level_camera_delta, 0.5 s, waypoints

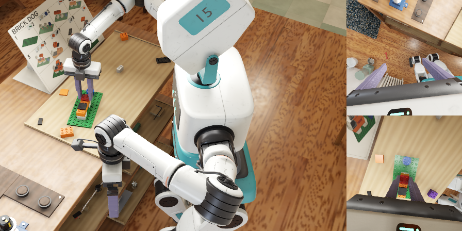R -260 1270 1245, 0 100 0, 99 0 -13, 31. L -92 1069 685, 0 100 0, -8 0 100, 128. Base. Camera 1338, 5 74 67, 100 -7 0

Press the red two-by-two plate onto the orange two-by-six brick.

R500499500500500500519 L498500501500500500500 B501500500
